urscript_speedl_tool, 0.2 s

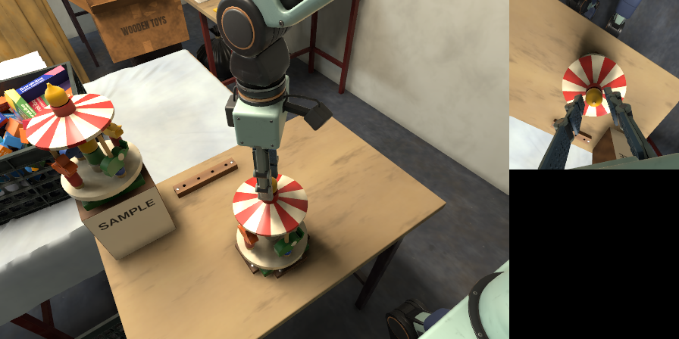R -7 427 355, 0 100 0, -21 0 -98, 40. Base. Camera 656, -5 75 66, 100 7 0

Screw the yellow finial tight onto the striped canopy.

speedl(in_tool([0.000, 0.002, 0.002, 0.01, -0.01, -1.90]), a=5)
rq_move(181)
set_base([0.000, 0.000, 0.00])
